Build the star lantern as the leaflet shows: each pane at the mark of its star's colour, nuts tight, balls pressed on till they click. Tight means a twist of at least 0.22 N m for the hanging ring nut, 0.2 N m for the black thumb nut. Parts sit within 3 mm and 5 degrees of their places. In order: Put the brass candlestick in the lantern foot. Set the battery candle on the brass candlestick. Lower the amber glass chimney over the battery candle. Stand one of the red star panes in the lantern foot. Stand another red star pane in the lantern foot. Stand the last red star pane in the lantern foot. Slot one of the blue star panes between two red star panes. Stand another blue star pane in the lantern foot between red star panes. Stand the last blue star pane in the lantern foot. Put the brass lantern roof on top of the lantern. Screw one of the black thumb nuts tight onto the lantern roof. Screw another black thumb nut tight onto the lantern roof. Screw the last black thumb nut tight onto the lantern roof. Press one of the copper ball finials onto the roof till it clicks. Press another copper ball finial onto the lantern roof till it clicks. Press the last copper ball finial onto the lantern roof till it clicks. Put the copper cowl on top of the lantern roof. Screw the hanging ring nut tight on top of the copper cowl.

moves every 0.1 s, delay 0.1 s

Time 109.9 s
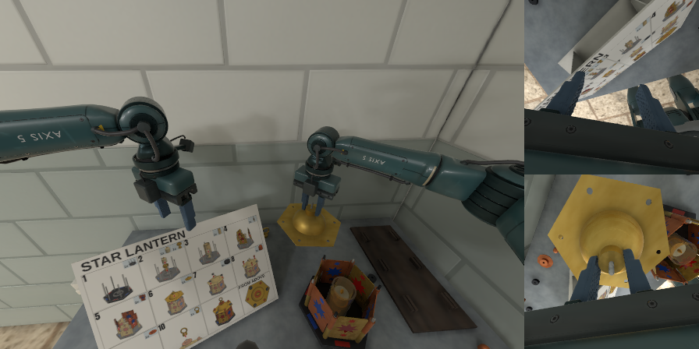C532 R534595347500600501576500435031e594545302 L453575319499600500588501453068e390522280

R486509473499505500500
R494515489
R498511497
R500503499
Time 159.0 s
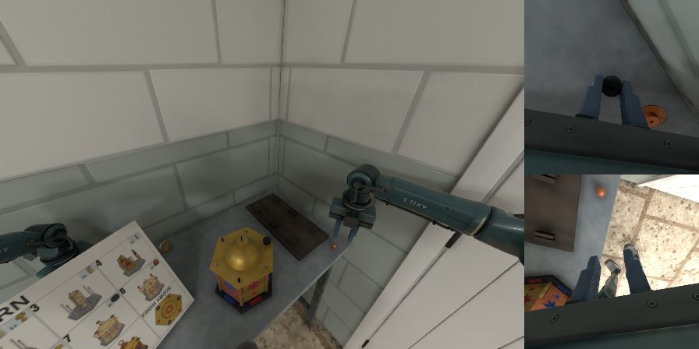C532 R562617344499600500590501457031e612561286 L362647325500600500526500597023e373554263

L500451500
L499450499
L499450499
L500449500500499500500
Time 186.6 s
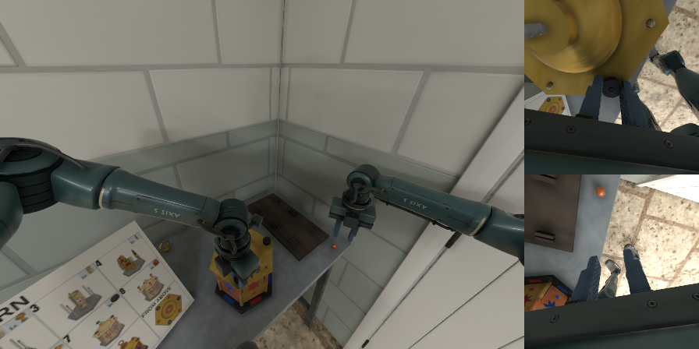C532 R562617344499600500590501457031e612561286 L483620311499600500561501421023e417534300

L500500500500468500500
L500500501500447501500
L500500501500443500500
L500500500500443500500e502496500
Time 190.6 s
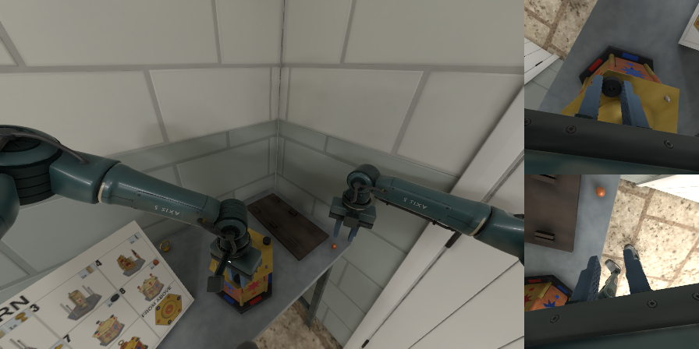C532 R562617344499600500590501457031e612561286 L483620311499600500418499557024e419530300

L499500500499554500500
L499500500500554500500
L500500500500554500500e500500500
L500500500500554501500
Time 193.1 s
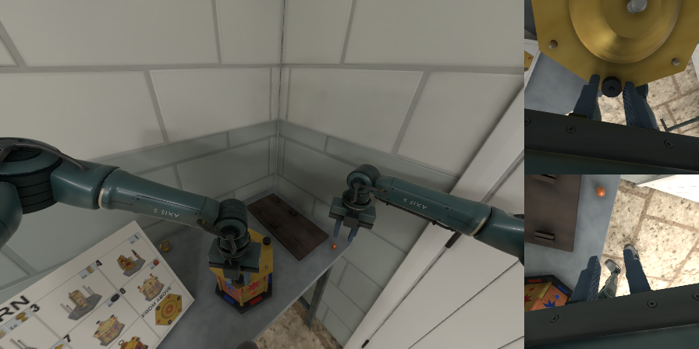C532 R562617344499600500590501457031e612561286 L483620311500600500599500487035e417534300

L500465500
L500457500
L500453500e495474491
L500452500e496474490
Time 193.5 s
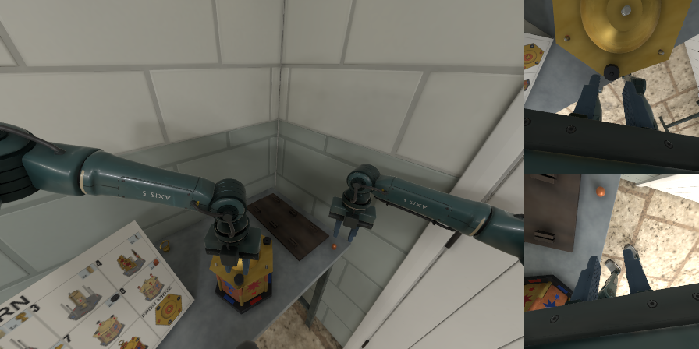C532 R562617344499600500590501457031e612561286 L483606312500600500599500487031e415526298

L500452500e496476490
L498452501500499500500e495478489
L492453500500496500500
L483457498500491500500
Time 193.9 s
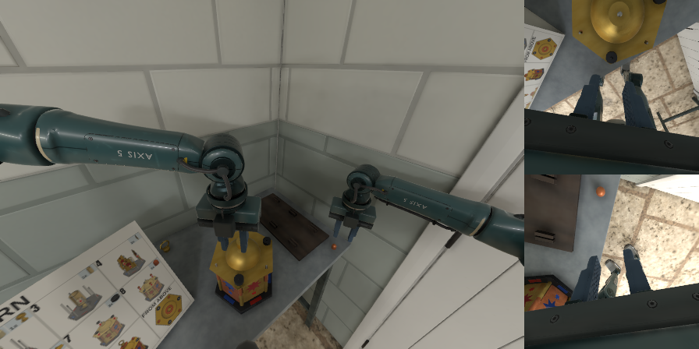C532 R562617344499600500590501457031e612561286 L483585312500600501599500487031e412516293

L468468497500484501500
L455483496499477501504
L448496495500473500500e459500469
L445504495500472500500e458505466
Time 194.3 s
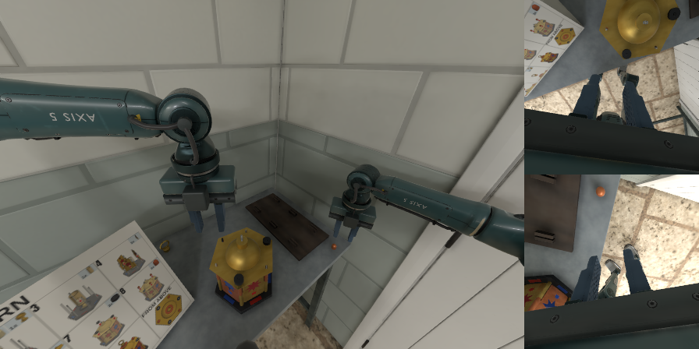C532 R562617344499600500590501457031e612561286 L470571310499600500599501510035e401511285

L445508494500472501500e460510466
L445508494500472501500e463514465
L445508495500472501500e465517463
L445508495500472500500e469520462
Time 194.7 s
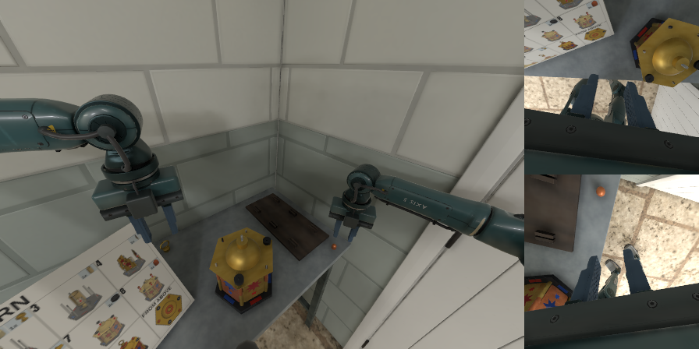C532 R562617344499600500590501457031e612561286 L447573307499600500587500550035e383515269

L445508494500472500500e473521461
L445508494500472501500
L445508495500472501500
L444509495500472501500
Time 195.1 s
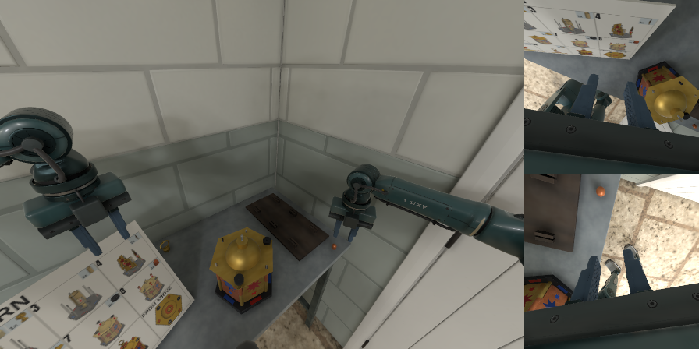C532 R562617344499600500590501457031e612561286 L423577305500600500558500581035e371524252

L444508494500472501500
L445508494500472501505
L444508495500472501500
L445508495500472501500
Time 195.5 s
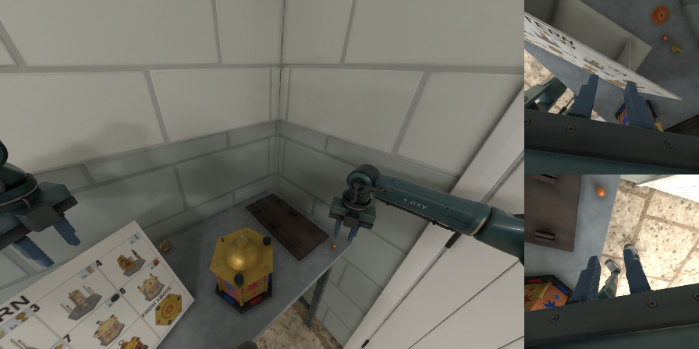C532 R562617344499600500590501457031e612561286 L400581302500600500519500598038e365536237

L444508494500472501497
L445507494500472501500
L445507494500472501500
L445508495500472501500
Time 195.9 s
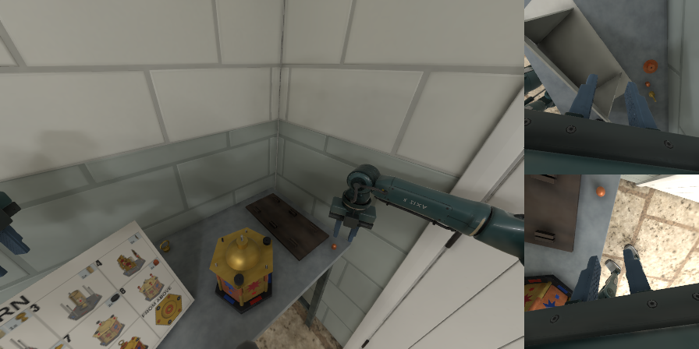C532 R562617344499600500590501457031e612561286 L376584300500600500477500597037e364544228

L445508495500472501500
L445508495501472501500
L447510495501473501500
L449514495500475501505
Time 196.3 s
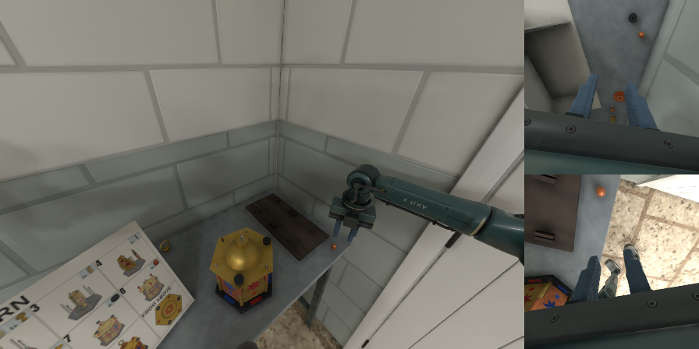C532 R562617344499600500590501457031e612561286 L352588297500600499439501579037e364546225

L456523497500479501500
L465532498501483501500
L478539499501489501500
L488543501500494501500
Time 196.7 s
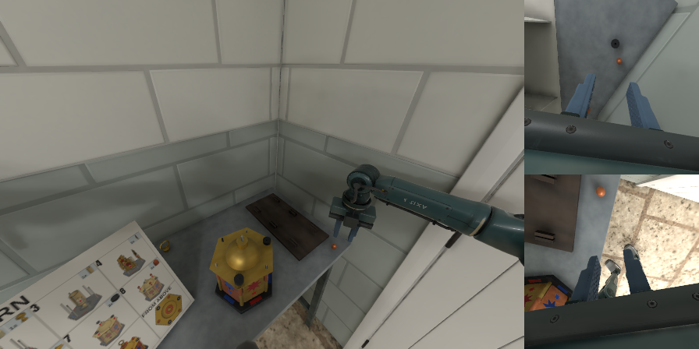C532 R562617344499600500590501457031e612561286 L333598295500600499416501555042e364545227

L495544502500498501500
L499544502501500501503
L500544501
L500544500
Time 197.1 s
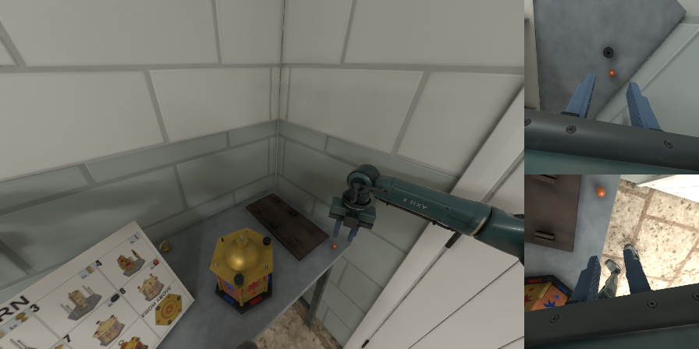C532 R562617344499600500590501457031e612561286 L330617295500600499413500550042e364545231

L501544500500501500495
L501542500
L500534500
L500524500
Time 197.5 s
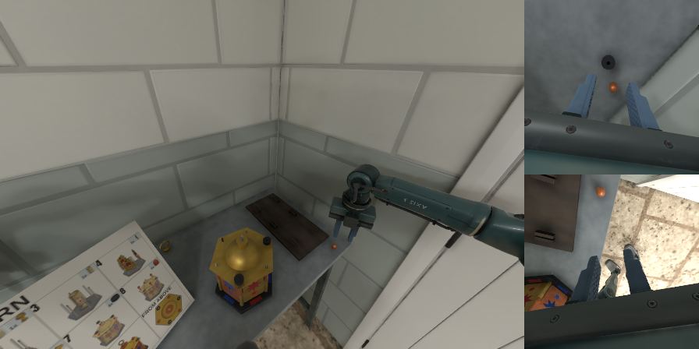C532 R562617344499600500590501457031e612561286 L330636295499600499414500551040e365547238

L500513500
Le501504499
hold
hold
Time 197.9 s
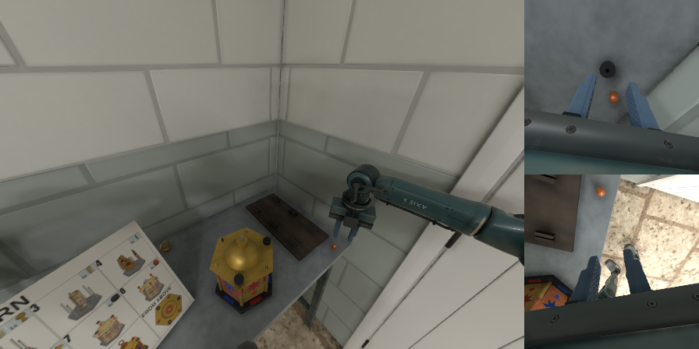C532 R562617344499600500590501457031e612561286 L330643295499600500414500551040e365549241

hold
hold
hold
L502507499
L503515498500499500500
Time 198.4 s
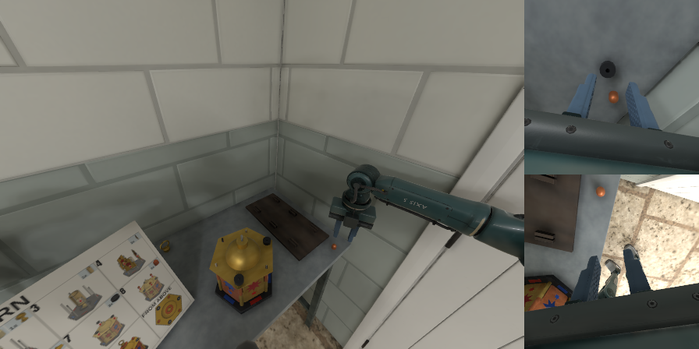C532 R562617344499600500590501457031e612561286 L330643295499600500414499550040e365549241

L503521498
L502522498
L501520498
L501515499
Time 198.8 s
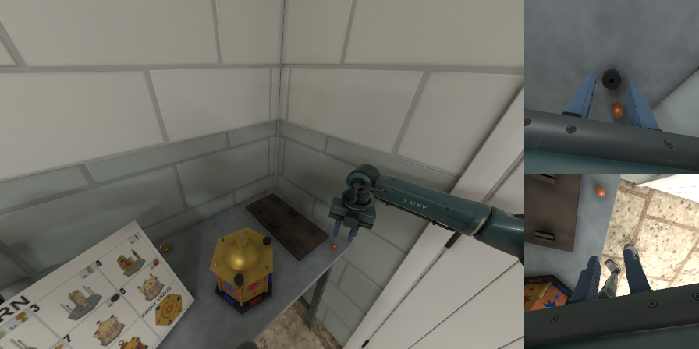C532 R562617344499600500590501457031e612561286 L331652294499600499413500550040e366552244

L500508500
hold
L500500500
L500500500500500500477
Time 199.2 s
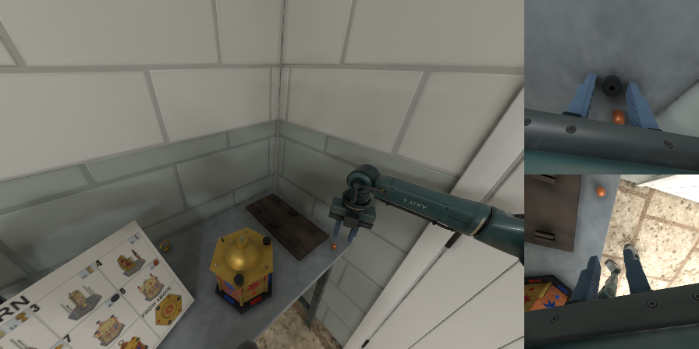C532 R562617344499600500590501457031e612561286 L331655294499600500413499550040e367554246

L500500500
hold
hold
hold
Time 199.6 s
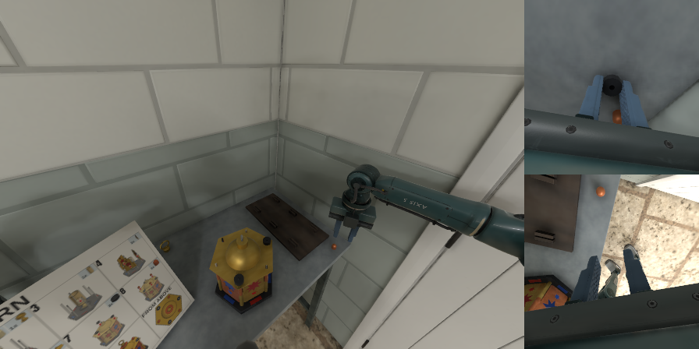C532 R562617344499600500590501457031e612561286 L331655294499600500413499550023e367554246

hold
hold
L500500500500500500490
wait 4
L500488500
L500475500
L499462500
L500455500
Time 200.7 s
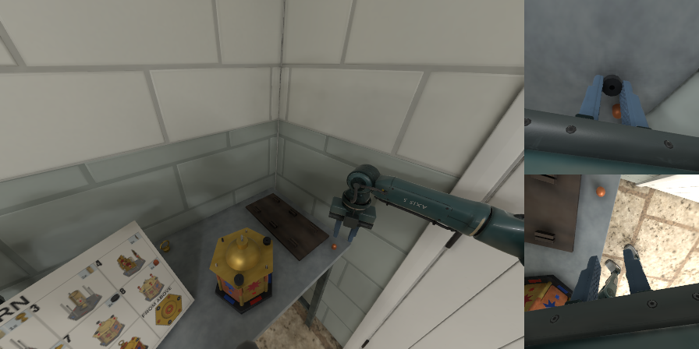C532 R562617344499600500590501457031e612561286 L331650293499600500413499550023e366552243

L500451500
L500450500
L500450500
L500451500
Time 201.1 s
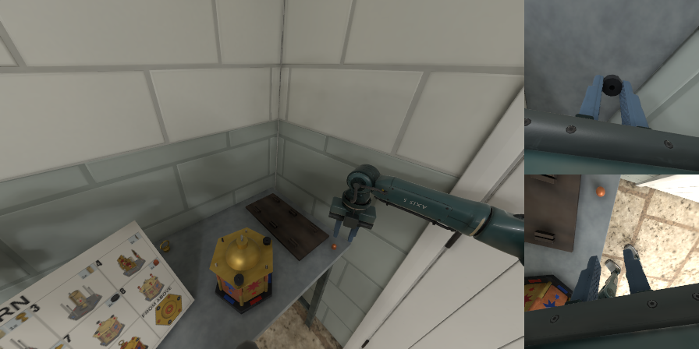C532 R562617344499600500590501457031e612561286 L331629294499600500413499550023e364547232

L500451500
L502450501500499500500
L507451502500497500500
L514453505500494500500
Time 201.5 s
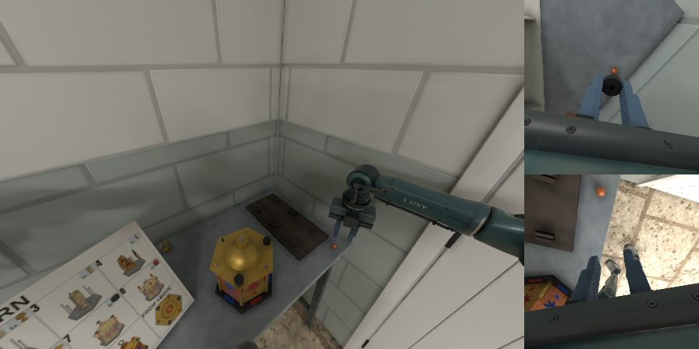C532 R562617344499600500590501457031e612561286 L332608294499600500413499549023e364545226

L525460509500489500500
L537468513500484499500
L546479517500481499500
L551487519500479499500
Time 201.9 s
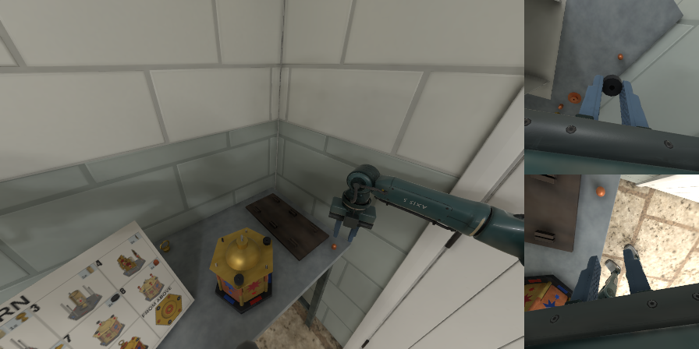C532 R562617344499600500590501457031e612561286 L342590297499600500406499535023e364544226

L553492519500478499500
L553493518500477499500
Re500500501 L553492519500477500500e501491520
L553492519500477500500
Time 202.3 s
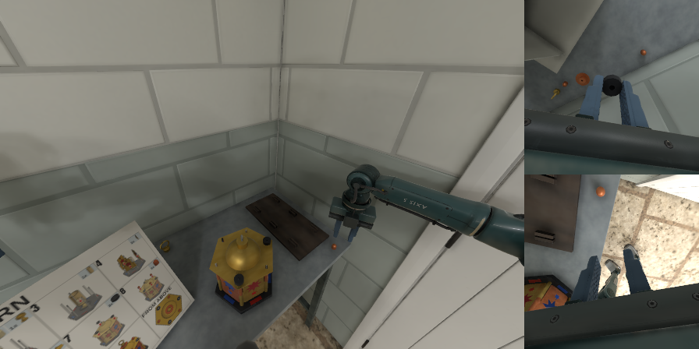C532 R562617344499600500590501457031e612561286 L364585305499600500400499503023e364543232

L553491519501477499500
L553493518500478499500
L553492519500477499500
L553492519500477499500
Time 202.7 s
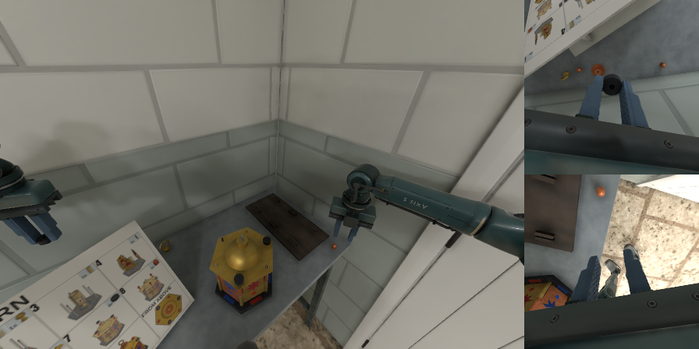C532 R562617344499600500590501457031e612561286 L387581313499600500405499470023e366538243

L553493518501478500500
L554492518501477500500e516485536
L553492519501477499500e520483537
L552492519500477499500
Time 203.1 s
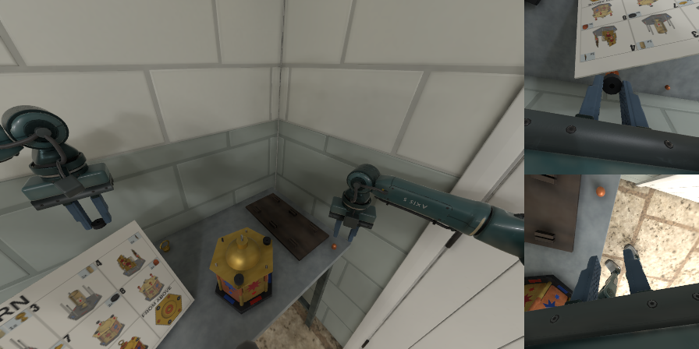C532 R562617344499600500590501457031e612561286 L410578321499600500420499440023e372533259

L553492519500477499500
L553492518500478499500
L553492518500477500500
L552492518501477500500
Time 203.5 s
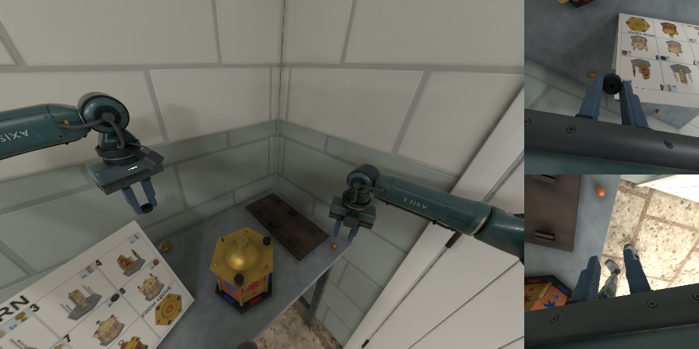C532 R562617344499600500590501457031e612561286 L433574329499600499445499417023e383527275

L553494518501478499500e538487530
L551498518500478499500
L546509516500480500500
L539523513501484500500
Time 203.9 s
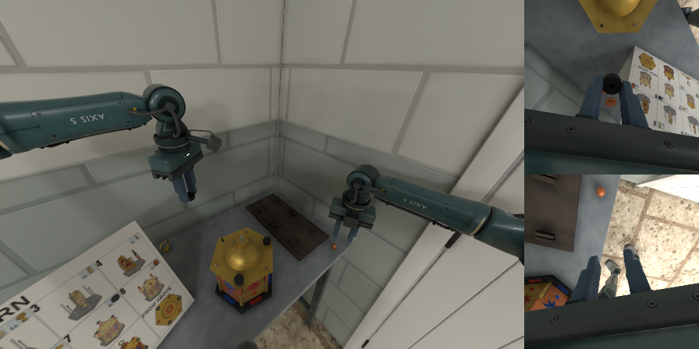C532 R562617344499600500590501457031e612561286 L456572338499600499476499403023e400522289

L525535509501489500500
L511542504500494499500
L503545501
L500545500
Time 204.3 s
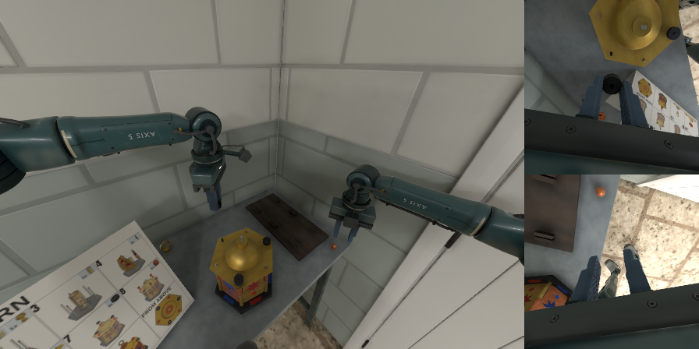C532 R562618344499600500590501457031e612561286 L467586342499600499493499400023e409527296

L500544500
L500543500
L499535500
L499524500
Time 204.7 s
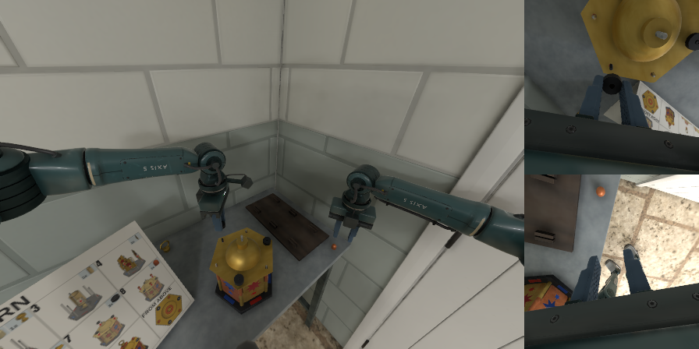C532 R562618344499600500590501457031e612561286 L468605342500600499494499400023e410536298

L500512500
hold
hold
hold
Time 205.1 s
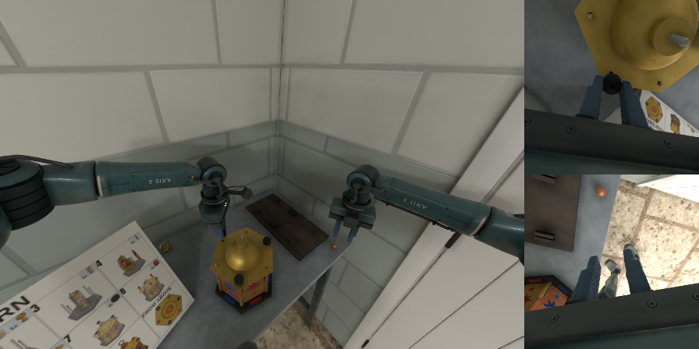C532 R562618344499600500590501457031e612561286 L467612342500600500493500400023e410540298

L499504500
L498507500
L498506500
hold
hold
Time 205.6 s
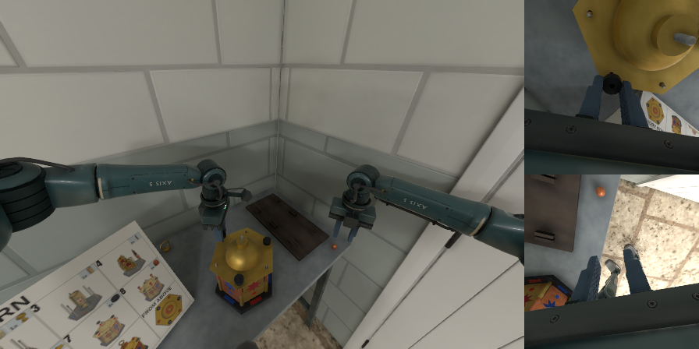C532 R562618344499600500590501457031e612561286 L467614342500600500493499400023e410541298

hold
L499501500
L499503500
L500505500
L500505500
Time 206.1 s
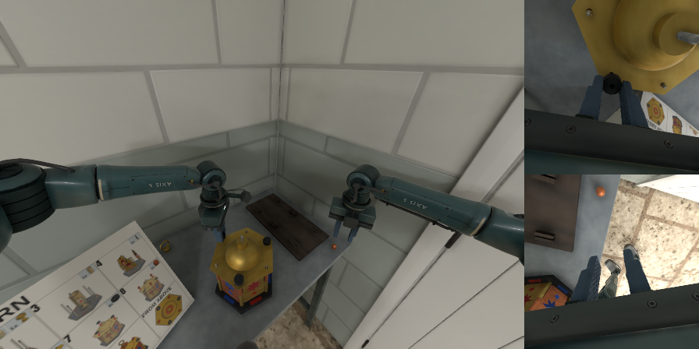C532 R562618344499600500590501457031e612561286 L467615342500600499494499400023e410541298

L500505500
L500505500
L500505500
L500505500
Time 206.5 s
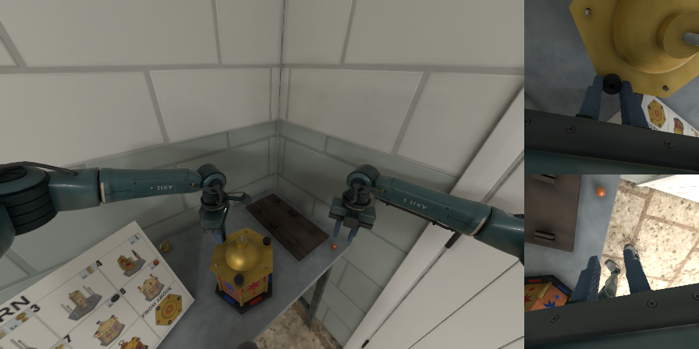C532 R562618344499600500590501457031e612561286 L467617342500600500493499400023e410542298

L500504500
hold
hold
L500501500500523499504e500499500
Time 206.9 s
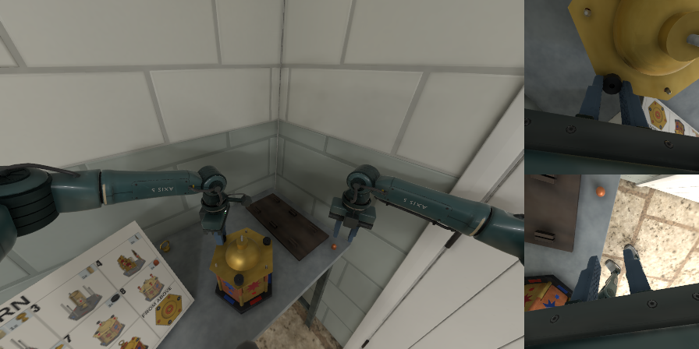C532 R562618344499600500590501457031e612561286 L467619342500600500493500400023e410543299

L500501500500546499500
L500501499501555500500
L500501499501556500500
L499501499500556500500
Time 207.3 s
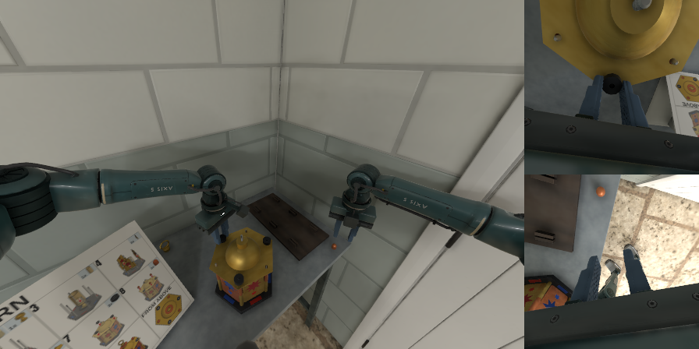C532 R562617344499600500590501457031e612561286 L467618342500600500435500424023e410543298

L499501499500555500500
L499501498500556500500
L499501498500556500500e500500500
L498501498500555501500
